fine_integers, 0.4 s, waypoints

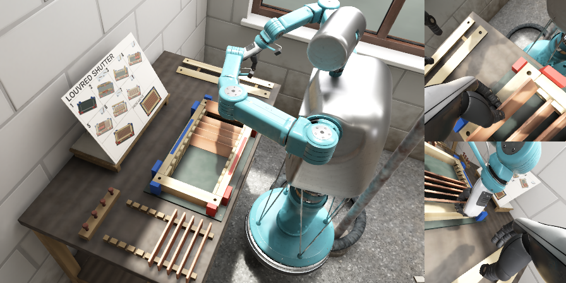R 442 -240 122, 0 0 -100, 86 50 0, 49, tips 15 14 124, 21 79 126, 4 79 125. L 443 -52 67, 1 69 -72, 4 72 69, 2, tips 16 -38 124, 22 -55 125, 4 -55 125. Base. Camera 192 948 1040, 19 -62 -76, -93 -36 7
44227,-24042,12212,-15635,-27232,-14,4931,1537,1447,12418,2131,7867,12574,441,7888,12537,44342,-5242,6735,-652,-29084,-11657,173,1597,-3844,12407,2187,-5533,12509,382,-5501,12491,0,0,0

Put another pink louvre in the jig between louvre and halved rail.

44226,-24039,12213,-15634,-27234,-13,4990,1553,1410,12415,2125,7819,12573,443,7846,12535,44332,-5260,7011,-650,-29080,-11655,310,1596,-3711,12413,2177,-5690,12512,397,-5610,12495,8,2,-2
